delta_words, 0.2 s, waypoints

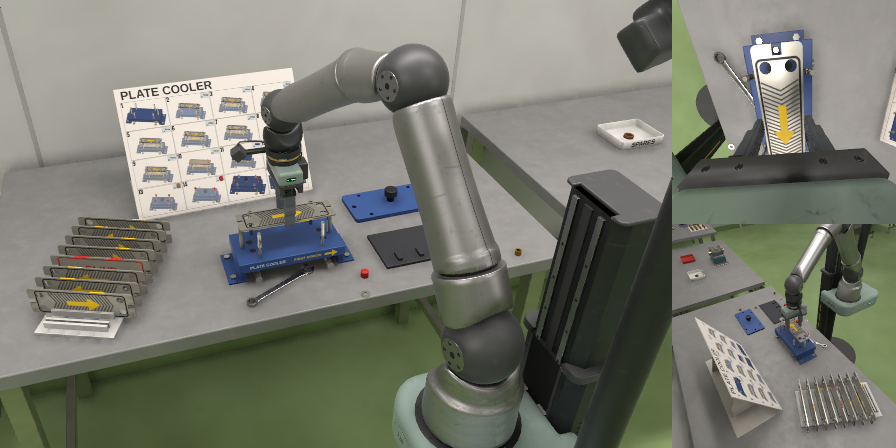R -91 734 1098, 0 100 0, -31 0 95, 57. Camera 856, 1 57 82, 100 -2 0

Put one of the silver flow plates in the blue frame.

R down 5 close 10
